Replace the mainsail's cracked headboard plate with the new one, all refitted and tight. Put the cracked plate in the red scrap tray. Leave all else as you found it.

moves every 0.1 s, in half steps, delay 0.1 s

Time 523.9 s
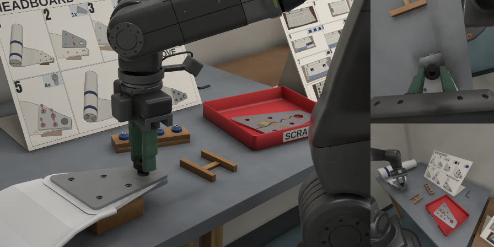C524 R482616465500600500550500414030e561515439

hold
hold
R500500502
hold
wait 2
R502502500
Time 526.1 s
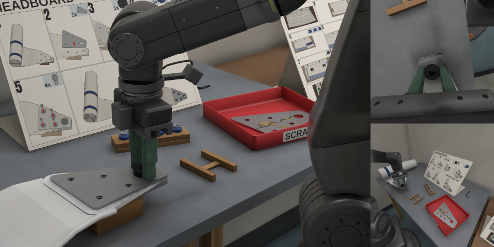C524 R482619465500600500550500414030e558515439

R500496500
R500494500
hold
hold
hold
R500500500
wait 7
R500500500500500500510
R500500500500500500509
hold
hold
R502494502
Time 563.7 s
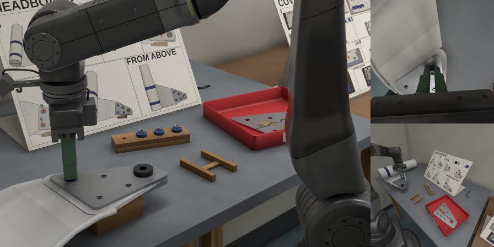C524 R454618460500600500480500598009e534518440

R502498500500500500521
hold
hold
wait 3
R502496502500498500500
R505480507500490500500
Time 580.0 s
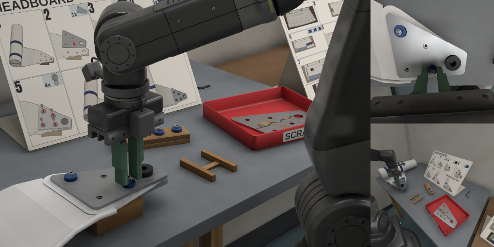C524 R477617455500600500561500579018e557515440

R502500502500454500500
hold
hold
R500498500500502500482
hold
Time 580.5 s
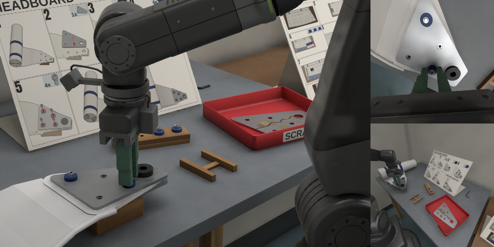C524 R477617455500600500523500597018e557515440

hold
hold
R502500500500508500500
R502500500500548500500
R502500500500594500500
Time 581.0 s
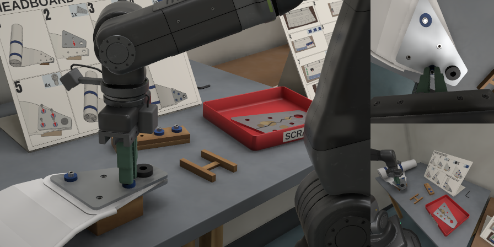C524 R477617455500600500525500597008e557515440

R502500500500614502500
R502500500500618502500
R502500500498618500500
R502500500498618500500
R502500500500620500500
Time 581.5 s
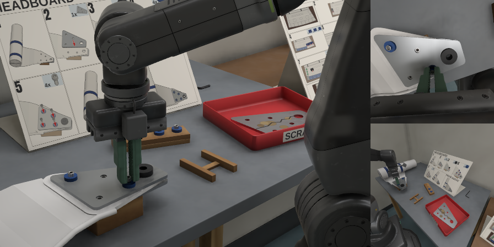C524 R477617455500600500595500531008e557515440

R502500500500620500500
R502500500498618500500
R502500500498618500500
R502500500500618500500
R502500500500618500500
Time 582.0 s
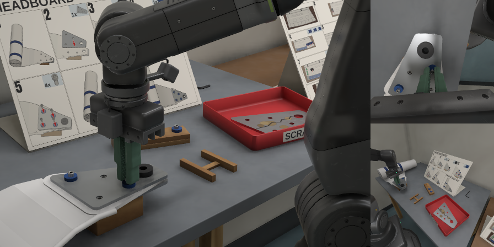C524 R477617455499600500569500428008e557515440

R502500500498620500500
R502500500498620500500
R502500500498618500500
R502500500498618500500
R502500500498618500500
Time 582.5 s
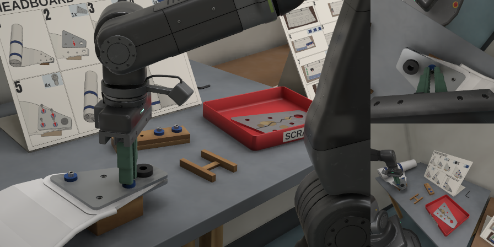C524 R477617455499600500466500406008e557515440

R502500500500618500500
R502500500500620500500
R502500500498620500500
R502500500498618500500
R502500500500618500500
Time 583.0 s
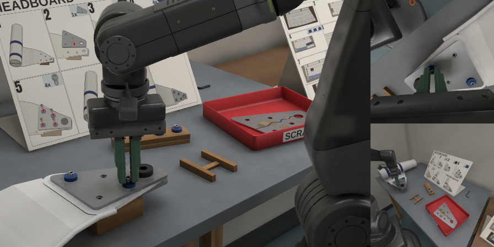C524 R477617455500600500401500490008e557515440

R502500500500618500500
R502500500500618500500
R502500500500620500500
R502500500500612500500
R502500500500570500500
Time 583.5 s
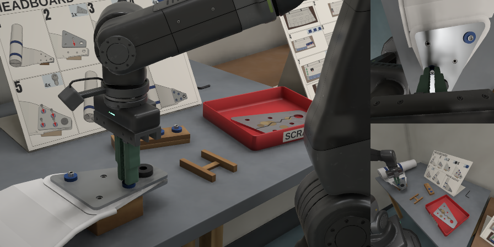C524 R477617455500600500447500585008e557515440

hold
hold
hold
R502500500500500500510
hold
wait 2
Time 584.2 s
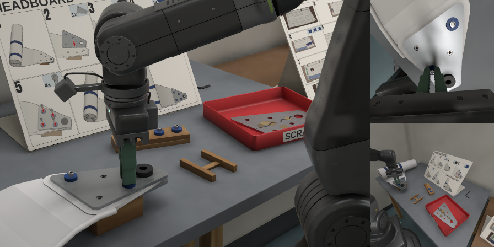C524 R477617455500600500475500597008e557515440

hold
hold
R500500500500474500500
R500500500500426500500
R500500500500392500500
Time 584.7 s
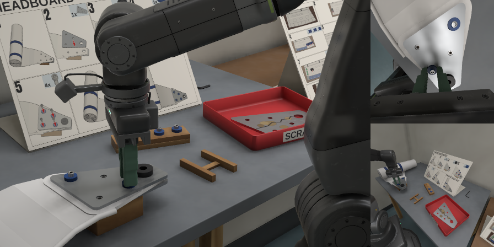C524 R477618455500600500468500595018e557515440

R500500500500382500500
R500498500500382500500
R502498502500382500500
R502500502500382500500
R500500500500382500500
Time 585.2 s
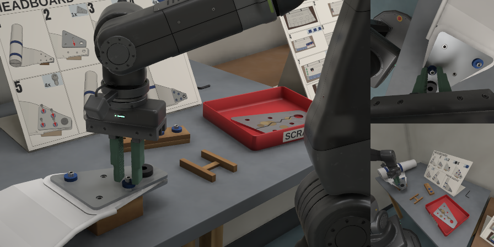C524 R477617455500600500402500518018e557515440

R500500500500380500500
R502500500500380500500
R502500500500382500500
R500500500500382500500
R500500502500382500500
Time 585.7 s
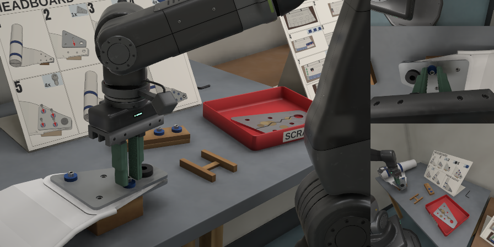C524 R477618455500600500441500420018e557515440

R500498502502382500500
R502498500502380500500
R502500500500380500500
R502500500500382500500
R500500500500382500500
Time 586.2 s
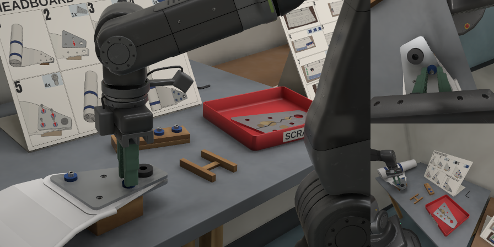C524 R477617455500600500546500411018e557515440

R500500500500382500500
R500500502500382500500
R502500502502380500500
R502500500502380500500
R500498500500382500500
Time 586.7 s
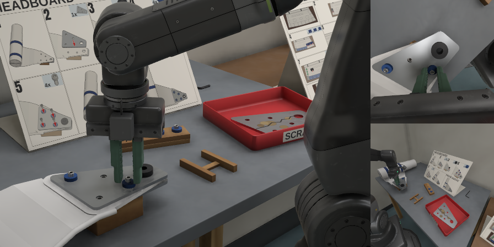C524 R477618455500600500600500503018e557515440

R500498500500382500500
R502500500500382500500
R502500500500382500500
R500500502500408500500
R500500502500454500500
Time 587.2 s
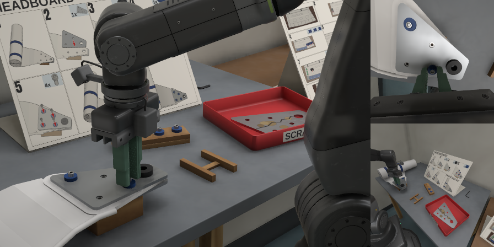C524 R477618455500600500542500591018e557515440

hold
hold
R502500500500502500482
hold
hold
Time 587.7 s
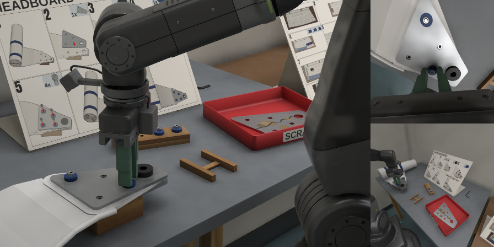C524 R477618455500600500523500597018e557515440

hold
hold
R500498500
R500498500500508500500
R500498500500548502500
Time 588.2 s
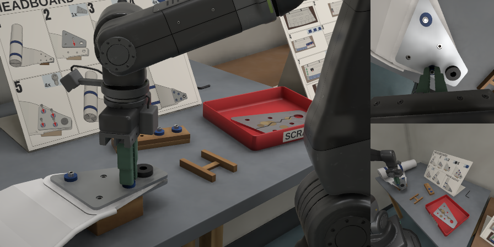C524 R477618455500600500523500597009e557515440

R500498500500594502500
R500498500498614500500
R500498500498618500500
R500498500500618500500
R500498500500618500500
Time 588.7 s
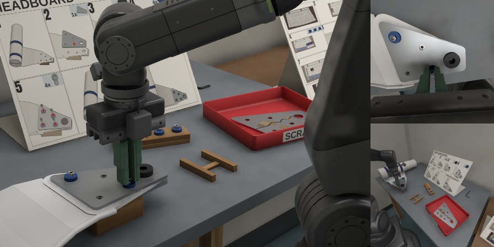C524 R477618455500600500586500551009e557515440

R502498500500620500500
R502498500500620500500
R502498500500618500500
R502498500500618500500
R502498500500618500500
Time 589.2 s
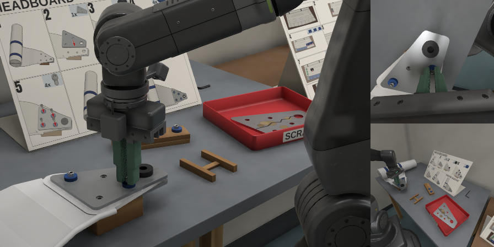C524 R477618455500600500583500445009e557515440

R502498500500618500500
R502498500500618500500
R502498500498620500500
R502498500498620500500
R502498500500618500500
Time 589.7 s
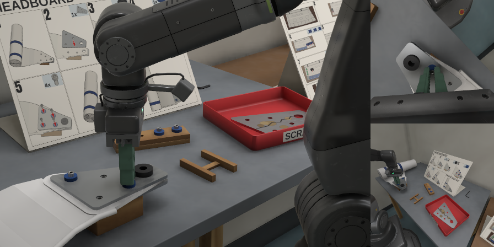C524 R477618455500600500487500401009e557515440

R502498500500618500500
R502498498500618500500
R502498498500618500500
R502498498498620502500
R502498498498620502500
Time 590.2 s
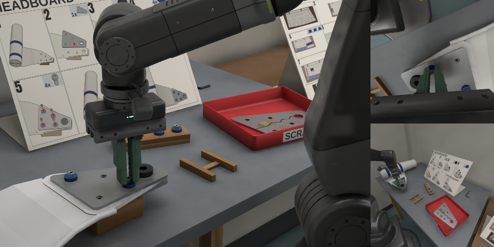C524 R477618455500600501405500467009e557515440

R502498498500618500500
R502498498500618500500
R500500498498618500500
R500498498498620500500
R500498500500612500500
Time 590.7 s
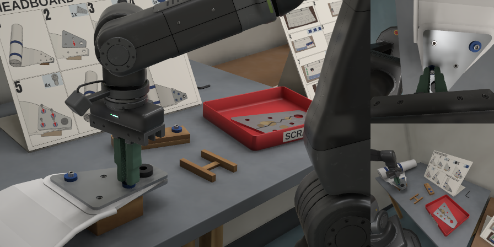C524 R477618455500600500429500571009e557515440

R500498500500568502500
R500498500500524502500
hold
hold
R500498500500500500510
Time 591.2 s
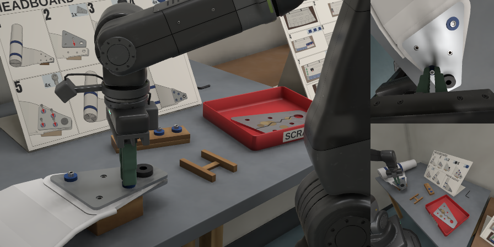C524 R477618455500600500475500597009e557515440

hold
hold
hold
R502500500500492500500
R502500500500450500500
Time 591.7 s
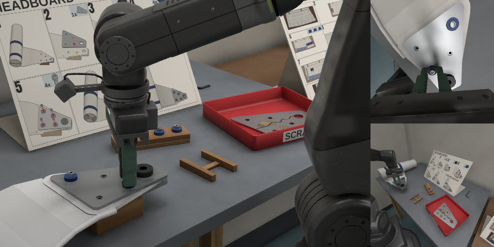C524 R477618455500600500475500597019e557515440

R502500500500406500500
R500500500500386500500
R500500500500382500500
R500500500500382500500
R502500502500382500500
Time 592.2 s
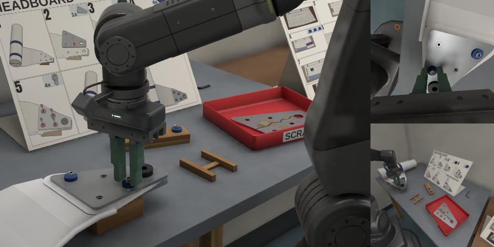C524 R477618455500600500408500539019e557515440

R502500502500382500500
R500500500500382500500
R500498500500382500500
R500498500500380500500
R502500500500380500500
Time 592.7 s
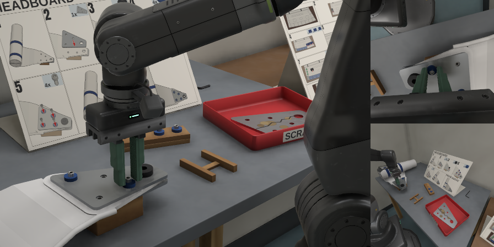C524 R477618455500600500424500435019e557515440

R502500500500382500500
R502500502500382500500
R500500502502382500500
R500500500502382500500
R500498500500382500500
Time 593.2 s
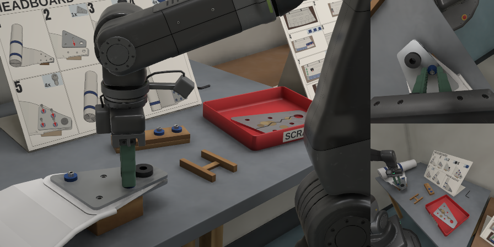C524 R477618455500600500525500403019e557515440

R502498500500382500500
R502500500500382500500
R500500500500382500500
R500500502500382500500
R502500502500382500500
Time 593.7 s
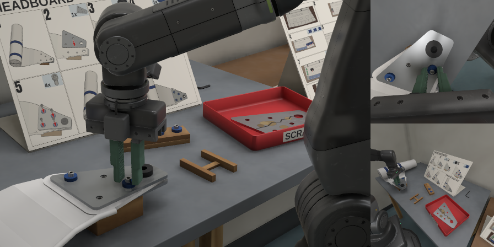C524 R477618455500600500598500479019e557515440

R502500500500382500500
R500498500500382500500
R500498500500380500500
R500500500500380502500
R502500500500390502500
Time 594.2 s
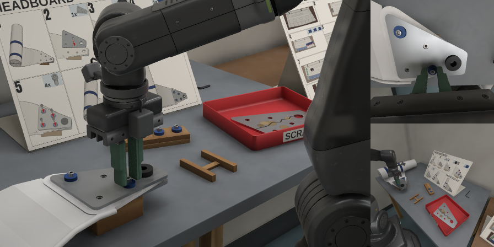C524 R477618455500600500562500579019e557515440

R502500502500432500500
R500500502500476500500
R500500500
hold
R502498500500500500481
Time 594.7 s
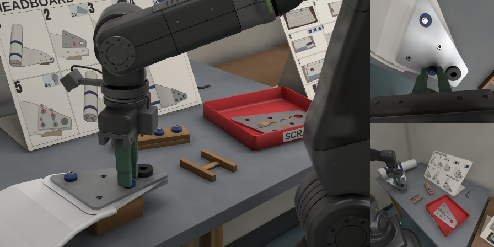C524 R477618455500600500525500597019e557515440

hold
hold
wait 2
R500500500
R500500500500508500500
R500500500500550500500
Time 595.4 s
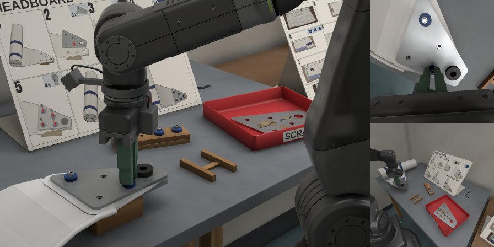C524 R477618455500600500525500597009e557515440

R500500500500594500500
R500500500500614500500
R500500500500618500500
R500500500500618500500
R500500500500618500500
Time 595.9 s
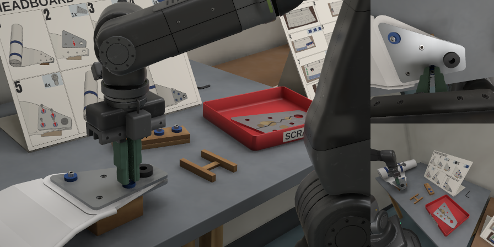C524 R477618455500600500587500549009e557515440

R500500500500618500500
R500500500500618500500
R500500500500618500500
R502500500500618500500
R502500500500618500500
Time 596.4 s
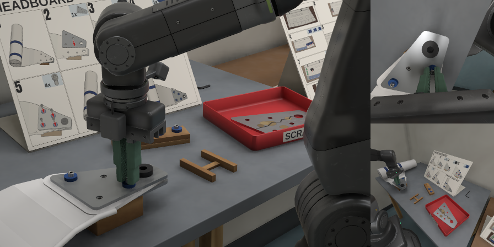C524 R477618455500600500583500444009e557515440

R502500500500618500500
R502500500500618502500
R502500500500620502500
R502500500498620500500
R502500500498618500500
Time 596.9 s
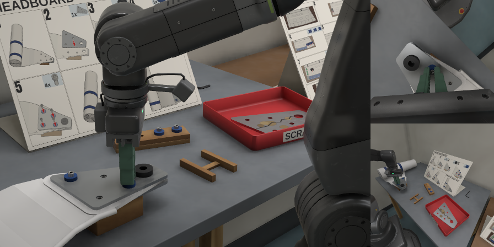C524 R477618455499600500486500401009e557515440

R502500498498618500500
R502500498500618500500
R502500498500618500500
R500500498498618500500
R500500498498618500500
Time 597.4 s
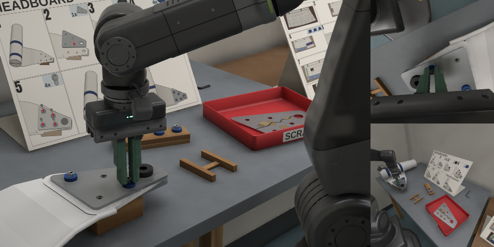C524 R477618455500600501405500468009e557515440

R500500498500618500500
R500500498500618502500
R500500498500618502500
R500500498498618502500
R500500500498610500500
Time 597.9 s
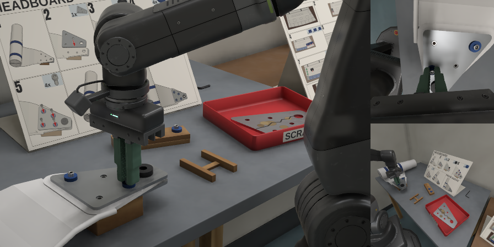C524 R477618455500600501429500571009e557515440

R500500500500570500500
R500500500500526500500
hold
hold
R500500500500500500521
